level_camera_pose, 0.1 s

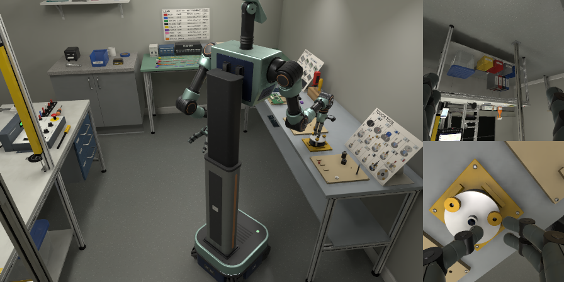R 673 995 1650, 1 100 0, -55 0 -83, 23, tips 0 -21 146, 12 19 146, -12 20 147. L -103 1083 1639, -60 65 -47, 62 0 -79, 126, tips 0 75 145, 12 -74 147, -12 -74 147. Base. Camera 1964, 0 54 84, 100 1 0
R668749663501600500445500417023t500500500i500500500m500500500 L474771660440565453562500421126t500500500i500500500m500500500 B500500500

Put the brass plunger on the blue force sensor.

R668749662501600501445501417024 L474771659440565453562500421126 B514506501
